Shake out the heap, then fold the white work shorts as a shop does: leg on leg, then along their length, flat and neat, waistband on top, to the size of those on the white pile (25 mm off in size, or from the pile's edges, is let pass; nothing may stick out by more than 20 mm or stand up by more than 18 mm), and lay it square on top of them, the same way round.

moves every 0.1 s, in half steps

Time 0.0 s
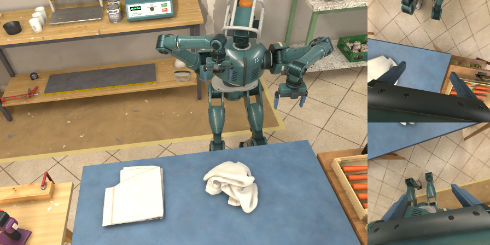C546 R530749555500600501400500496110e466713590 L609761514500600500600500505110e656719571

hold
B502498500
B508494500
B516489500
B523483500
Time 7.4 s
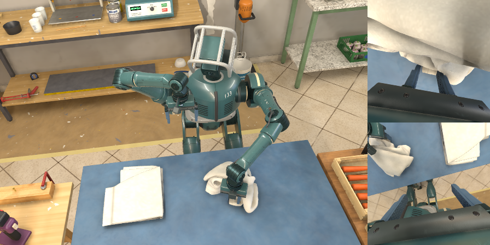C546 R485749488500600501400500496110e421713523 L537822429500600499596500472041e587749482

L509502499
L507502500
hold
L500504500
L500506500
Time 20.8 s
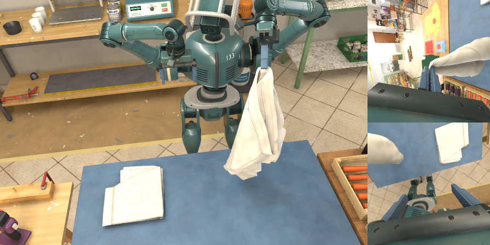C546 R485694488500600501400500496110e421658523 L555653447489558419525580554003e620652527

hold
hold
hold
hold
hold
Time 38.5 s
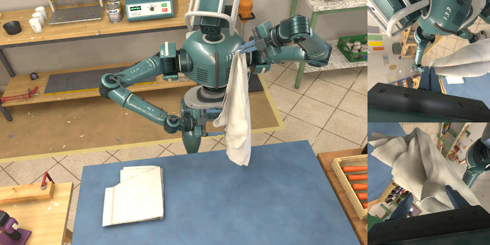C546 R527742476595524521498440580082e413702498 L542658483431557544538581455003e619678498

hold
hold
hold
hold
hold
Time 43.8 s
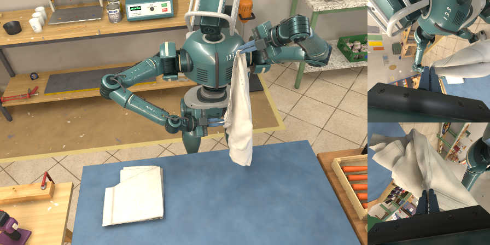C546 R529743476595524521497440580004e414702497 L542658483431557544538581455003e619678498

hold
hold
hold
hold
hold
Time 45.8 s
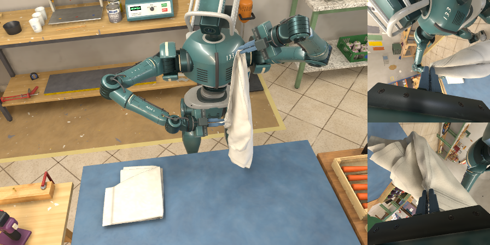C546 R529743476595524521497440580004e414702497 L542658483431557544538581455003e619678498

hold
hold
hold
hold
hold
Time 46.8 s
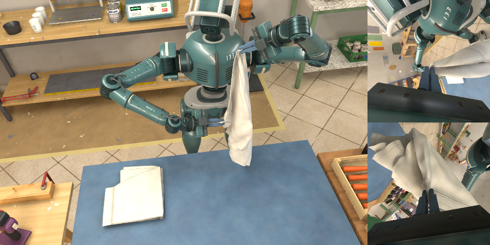C546 R529743476595524521497440580004e414702497 L542658483431557544538581455003e619678498

hold
hold
hold
hold
hold
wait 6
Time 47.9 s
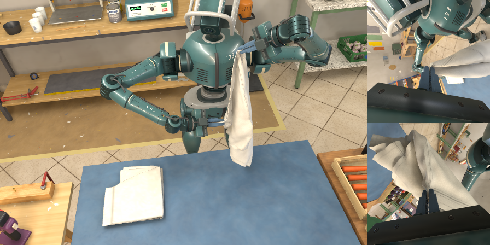C546 R529743476595524521497440580004e414702497 L542658483431557544538581455003e619678498

hold
hold
hold
hold
hold
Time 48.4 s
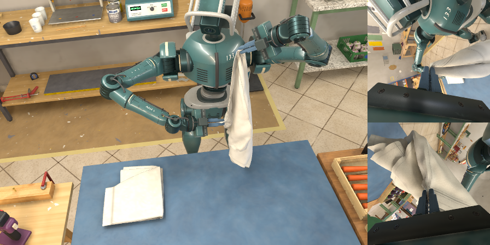C546 R529743476595524521497440580004e414702497 L542658483431557544538581455003e619678498

hold
hold
hold
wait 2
L503498501500498500500
R497498499498500501500 L504498500500496500500
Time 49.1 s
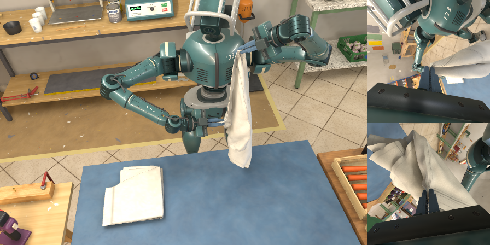C546 R529743476595524521497440580004e414702497 L542658483431558543539580455003e619678499

R494496499496500505500 L509498499502494499500
R492494498494500506500 L511500498503490498500
R492492498492500510500 L515500497503486498500
R489490498490500511500 L519500497503482498500
R488488496489500512500 L526500495503478498500
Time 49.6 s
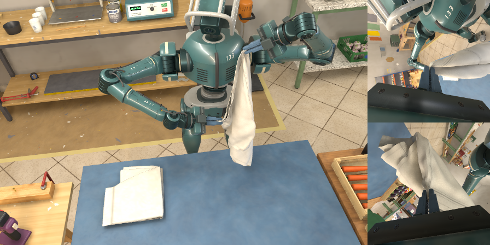C546 R527741476593531519501445584004e413696499 L546659483427558537545581461003e623678501

R485486495488500515500 L527502494503474498500
R483482496486500519500 L530502495505470497500
R482480495484500520500 L533502493505468497500e541500538
R482478495484500520500 L533504493505466497500
R481478496484498520500e502458522 L533506493506466494500
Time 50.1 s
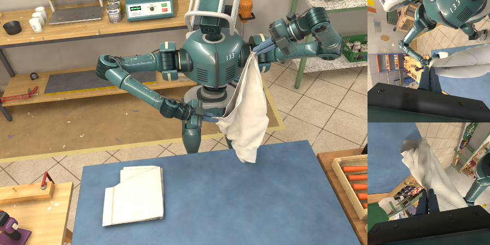C546 R521735474585550513510460591004e414683504 L555660481421559515557580482003e634679510

R482476495482498521500e500468522 L533508493506466494500
R484476494481500519500e502470522 L532506491505466497500
R484474494484500520500e502468522 L532508491505466497500
R484474494484500520500e503472519 L531508492504468495500
R484472494484500520500e505474518 L531510492506468494500
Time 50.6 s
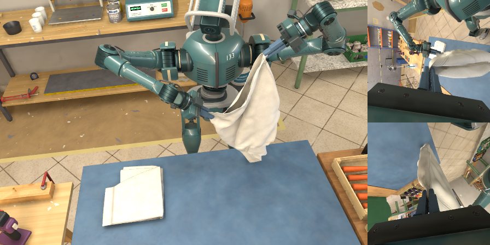C546 R517728472575567504515477596004e414675510 L564662478422563493563578505003e642681520

R484474494484500520500e505476518 L529510493507466496500
R486472493481500519500e505478516 L529510493507466496500
R487470494481500519500e506480513 L531510492504466495500
R487470494484500520500e508482512 L528512492504466495500
R488470493484500520500e509482511 L528512492505466497500
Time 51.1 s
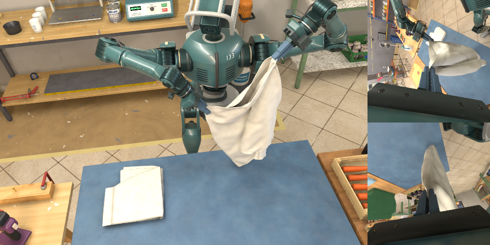C546 R513721471563578494518494598004e416669515 L571665476430566474561575526003e647682528

R488470493484500520500e512478511 L528512492507466496500
R490468495484500520500e512478511 L526514493506466494500
R490468495482498521500e512480507 L525514491504466495500
R490468495482498521500e513478509 L525514491504466495500
R491466494483500518500e514480507 L525514494506466494500
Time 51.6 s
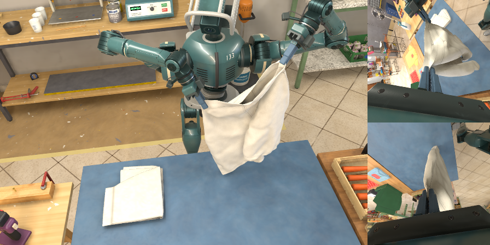C546 R510711469545587480516514598004e419663517 L579670474446571455550570551003e649682533

R491464494483500518500e513484506 L525516494507466496500
R491466494484500520500e518482505 L523516492505466497500
R494466494484500520500e519482504 L523516492504466495500
R496464493481500519500e518484503 L522516493506468494500
R494464494481500519500e519480504 L521516491507468496500
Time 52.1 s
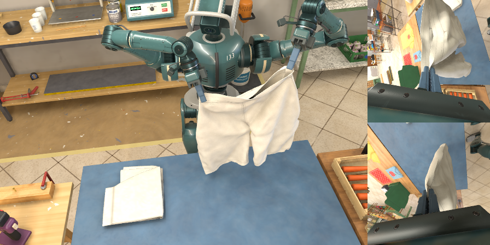C546 R508702467530589466511533594004e423659518 L585674472465576445534565568003e650682536

R495464496484500520500e523476509 L519518493504466495500
R497462495484500520500e525480505 L520518494504466495500
R497462495484500520500e522488498 L519518493504466495500
R498462494483500518500e521490491 L516518492505466497500
R498466494485500517500e520492490 L515518493505470497500
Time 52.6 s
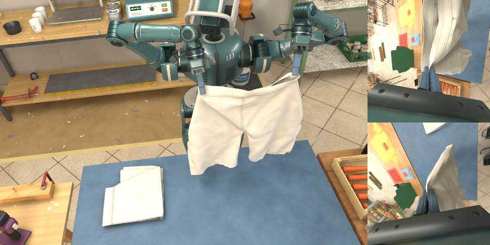C546 R508691465514587452503548588004e429654519 L590679470486579441513561578003e649679536

R500468496486500516500e519488497 L513514494504472495500
R501472497488500515500e520488501 L511514495504476495500
R502474499489500512500e516492499 L508512497503480498500
R502480499491500508500e511496495 L506510498503484498500
R501486497494500506500e508498495 L506506498503488498500
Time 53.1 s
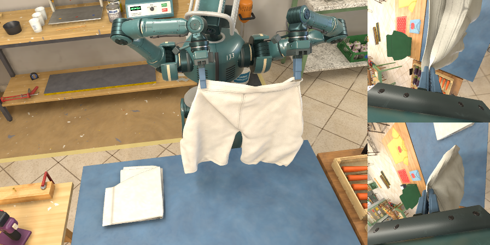C546 R508685465505583444498556583004e434652518 L593683468500582442499558582003e647676535

R499490498496500505500e508498497 L503504498502492499500
R500494500498500504500 L502502499500494500500
hold
R500498500
hold
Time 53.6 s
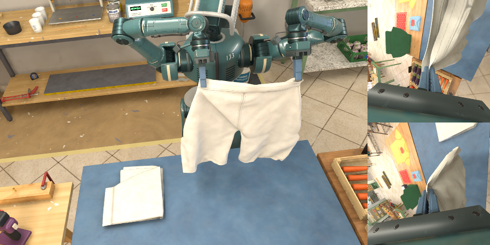C546 R508684464503582443496557582004e435652517 L593683468502582443496557582003e646676535

hold
hold
hold
hold
hold
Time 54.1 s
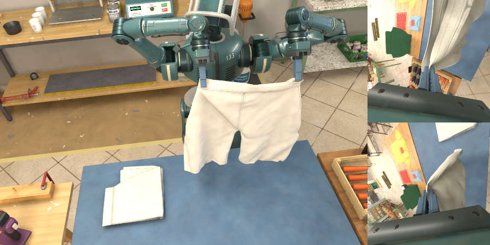C546 R508684464503582443496557582004e435652517 L593683468502582443496557582003e646676535

hold
hold
hold
hold
hold
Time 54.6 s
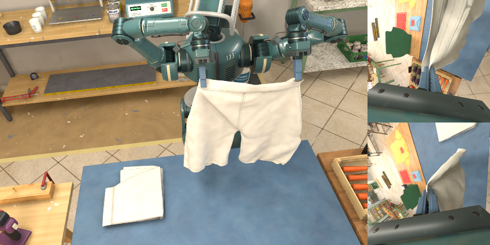C546 R508684464503582443496557582004e435652517 L593683468502582443496557582003e646676535

hold
hold
hold
hold
hold
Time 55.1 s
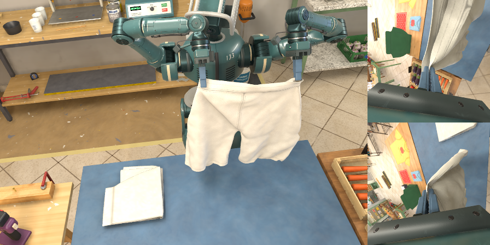C546 R508684464503582443496557582004e435652517 L593683468502582443496557582003e646676535

hold
hold
hold
hold
hold
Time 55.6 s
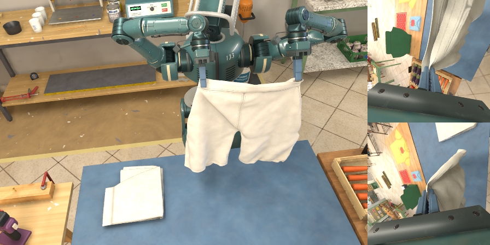C546 R508684464503582443496557582004e435652517 L593683468502582443496557582003e646676535

hold
hold
hold
hold
hold
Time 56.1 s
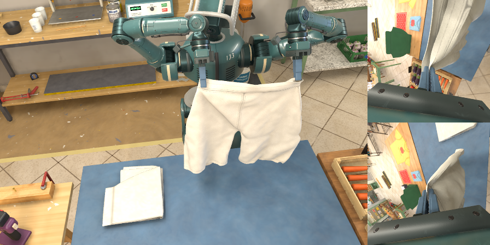C546 R508684464503582443496557582004e435652517 L593683468502582443496557582003e646676535

hold
hold
hold
hold
hold
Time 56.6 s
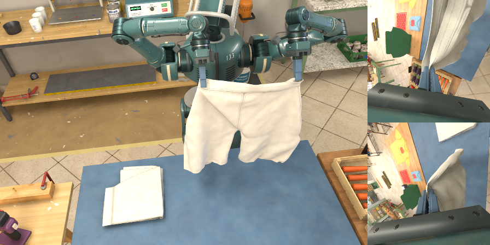C546 R508684464503582443496557582004e435652517 L593683468502582443496557582003e646676535

hold
hold
hold
hold
hold
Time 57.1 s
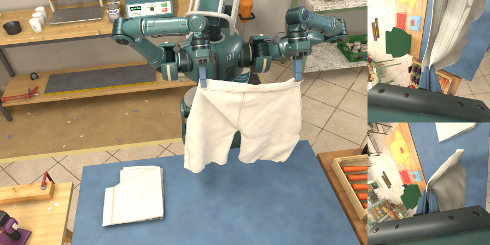C546 R508684464503582443496557582004e435652517 L593683468502582443496557582003e646676535

hold
hold
hold
hold
hold
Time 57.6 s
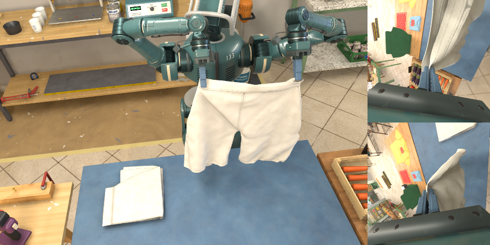C546 R508684464503582443496557582004e435652517 L593683468502582443496557582003e646676535

hold
hold
hold
hold
hold
hold
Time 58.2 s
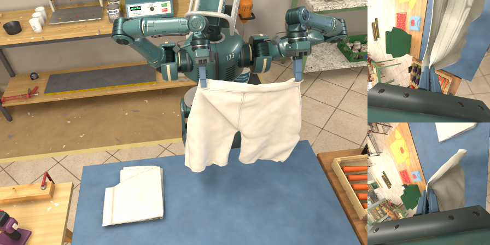C546 R508684464503582443496557582004e435652517 L593683468502582443496557582003e646676535

hold
hold
hold
hold
hold
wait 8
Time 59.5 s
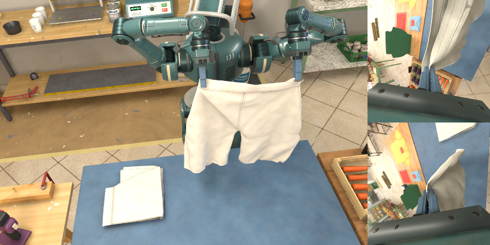C546 R508684464503582443496557582004e435652517 L593683468502582443496557582003e646676535

hold
hold
hold
hold
hold
R500494500 L501492497
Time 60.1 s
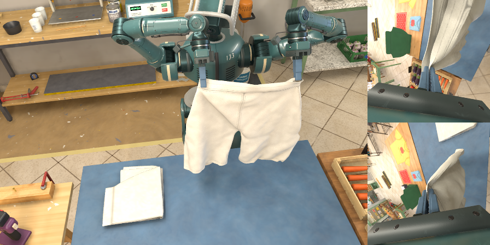C546 R508684464503582443496557582004e435652517 L593683468502582443496557582003e646676535

R502460492 L499460491
R504422481 L497424481
R503392465 L498392463
R502376451 L499374451499500498500e431432470
R499438477 L499438477
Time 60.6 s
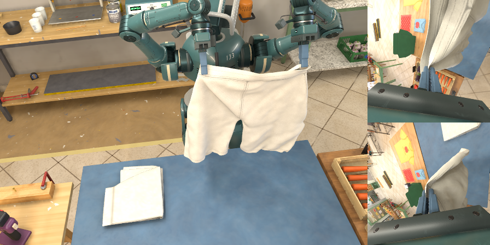C546 R509662457503582443496557582004e445648516 L593661461502582443496557582003e635664529

R498540527 L498540527
R499606562e441514519 L502608563
R501582549 L502584551
R500484493 L501486494
R500404445 L499404443
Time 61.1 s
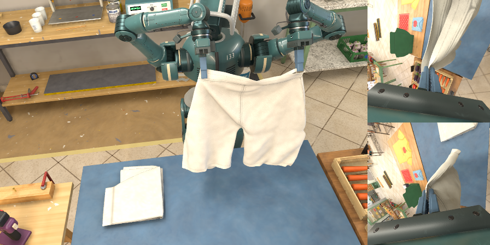C546 R509671464503582442496558581004e439649518 L593671467503581442497558581003e642670532

R498402442 L499402439e438444471
R498492494 L500492496
R501582549e453510516 L500582552
R500610567 L501610568
R499530520 L501530521
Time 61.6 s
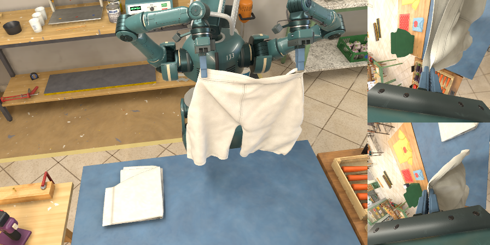C546 R509675465503582443496558582004e438650519 L592674469503581442497558581003e643671533

R500428460 L502430458
R501382431 L500384429e430434464
R499452469 L499452469
R499552532 L500552533
R498612568e438516518 L500614571
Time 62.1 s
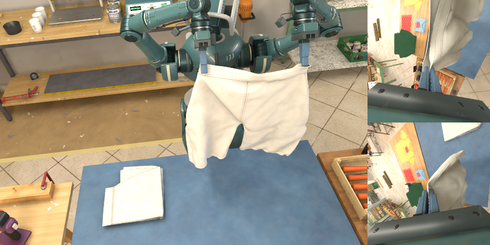C546 R509663457503582443497557582004e442649517 L592662461503582443497557582003e638666530

R499600553 L499602553
R499562513 L499562513
R499532487 L500534488503500501500
R500524488 L501526490
R500516500 L502516499
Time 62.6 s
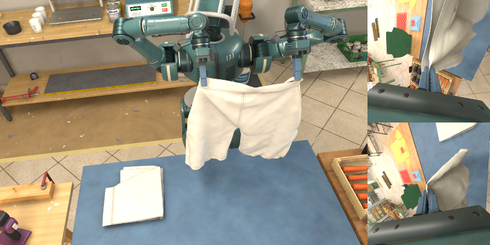C546 R508683464503582443496557582004e436652517 L592683468503582443497557582003e646675534

hold
hold
L500500500
hold
hold
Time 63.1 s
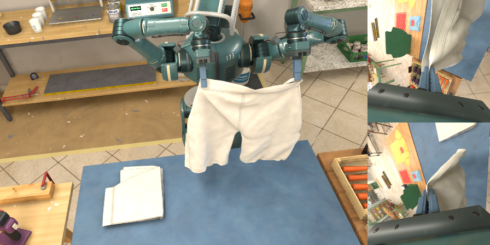C546 R509684464503582443496557582004e435652517 L592683468503582443497557582003e646676534

hold
R500500500
hold
hold
hold
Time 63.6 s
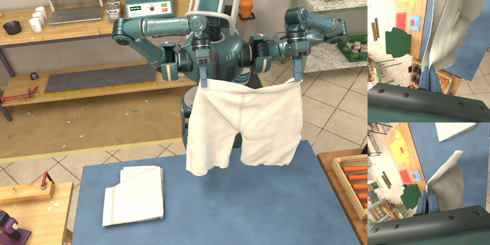C546 R509684464503582443496557582004e435652517 L592683468503582443497557582003e646676534

hold
hold
hold
hold
hold
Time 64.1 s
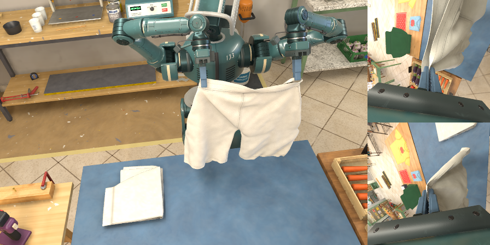C546 R509684465503582443496557582004e435652517 L592683468503582443497557582003e646676534

hold
hold
hold
hold
hold
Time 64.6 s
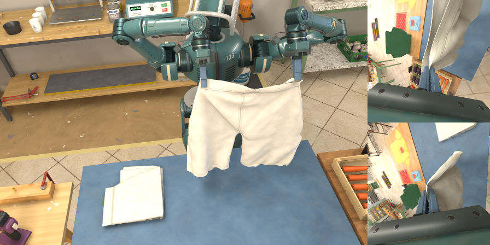C546 R509684465503582443496557582004e435652517 L592683468503582443497557582003e646676534

hold
hold
hold
hold
hold
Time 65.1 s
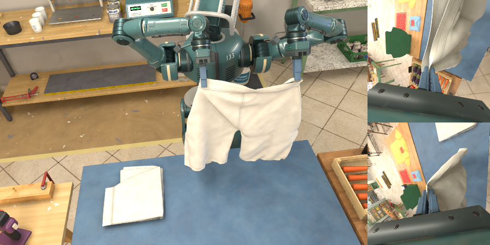C546 R509684465503582443496557582004e435652517 L592683468503582443497557582003e646676534

hold
hold
hold
hold
hold
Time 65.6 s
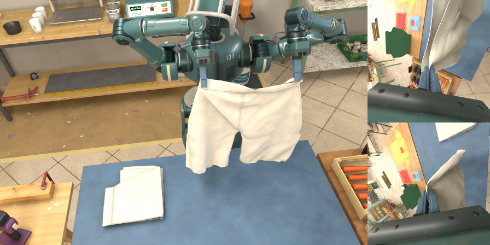C546 R509684465503582443496557582004e435652517 L592683468503582443497557582003e646676534

hold
hold
hold
hold
hold
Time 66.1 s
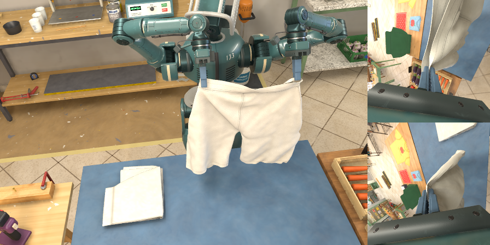C546 R509684465503582443496557582004e435652517 L592683468503582443497557582003e646676534

hold
hold
hold
hold
hold
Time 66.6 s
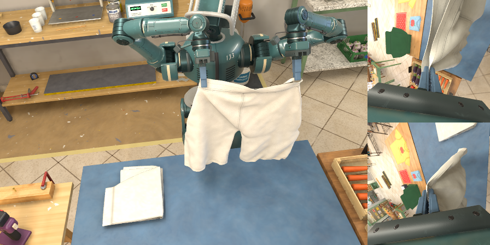C546 R509684465503582443496557582004e435652517 L592683468503582443497557582003e646676534

hold
hold
hold
hold
hold
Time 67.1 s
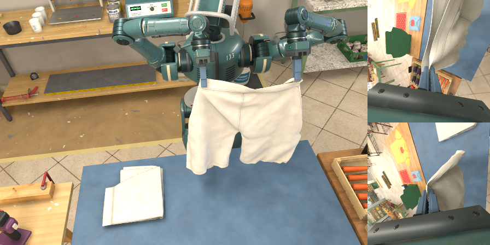C546 R509684465503582443496557582004e435652517 L592683468503582443497557582003e646676534

hold
hold
hold
hold
hold
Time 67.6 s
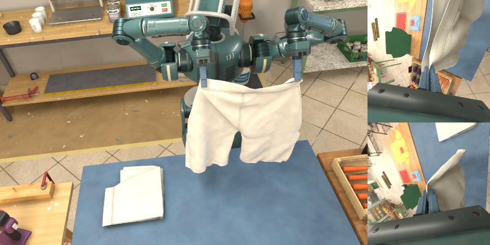C546 R509684465503582443496557582004e435652517 L592683468503582443497557582003e646676534

hold
hold
hold
hold
hold
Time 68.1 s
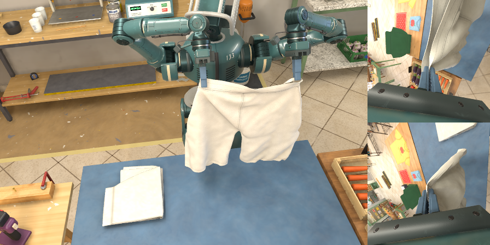C546 R509684465503582443496557582004e435652517 L592683468503582443497557582003e646676534

hold
hold
hold
hold
hold
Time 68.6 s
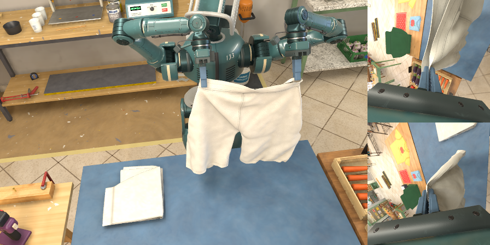C546 R509684465503582443496557582004e435652517 L592683468503582443497557582003e646676534

hold
hold
hold
hold
hold
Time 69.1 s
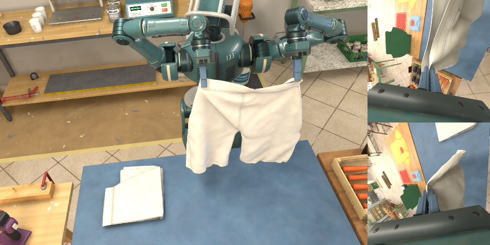C546 R509684465503582443496557582004e435652517 L592683468503582443497557582003e646676534

hold
hold
hold
hold
hold
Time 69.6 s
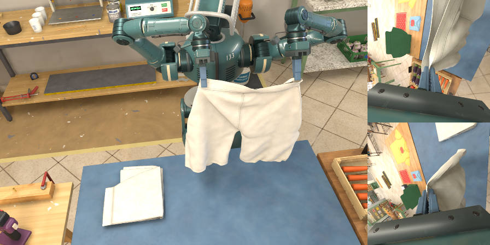C546 R509684465503582443496557582004e435652517 L592683468503582443497557582003e646676534

hold
hold
hold
hold
hold
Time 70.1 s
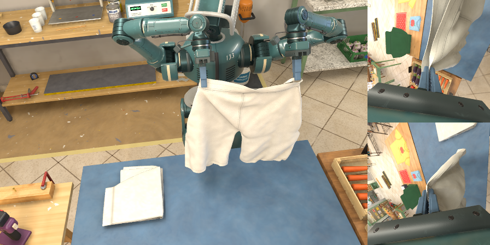C546 R509684465503582443496557582004e435652517 L592683468503582443497557582003e646676534

hold
hold
hold
hold
hold
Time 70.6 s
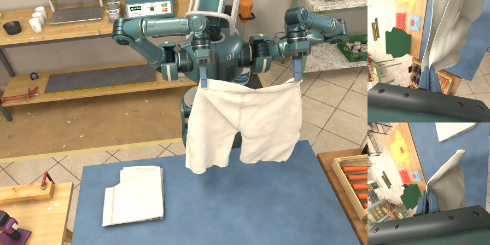C546 R509684465503582443496557582004e435652517 L592683468503582443497557582003e646676534

hold
hold
hold
hold
hold
hold
